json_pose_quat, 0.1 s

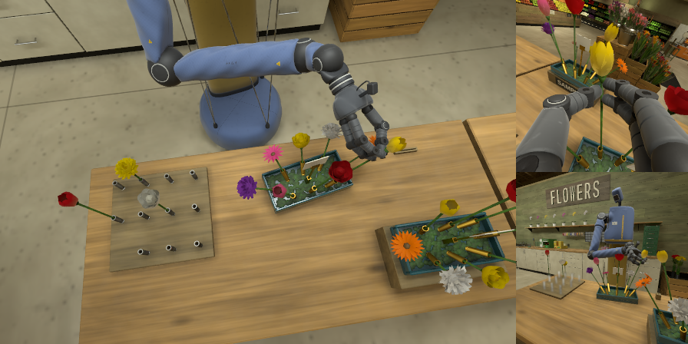R 850 167 1064, 93 19 -30, 26 -95 20, 0, tips 0 -11 176, 15 9 179, -15 11 178. Base. Camera 1036 -212 1711, -33 10 -94, 32 95 -1
{"arm": {"position": [0.850, 0.167, 1.064], "rotation": [0.004, 0.790, 0.166, 0.590], "gripper": 0.000, "thumb": [0.000, -0.011, 0.176], "index": [0.015, 0.009, 0.179], "middle": [-0.015, 0.011, 0.178]}, "base": [0.000, 0.000, 0.000]}

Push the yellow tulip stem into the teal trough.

{"arm": {"position": [0.854, 0.168, 1.062], "rotation": [0.003, 0.790, 0.166, 0.590], "thumb": [0.000, 0.002, 0.170], "index": [0.015, -0.002, 0.173], "middle": [-0.015, 0.000, 0.173]}}
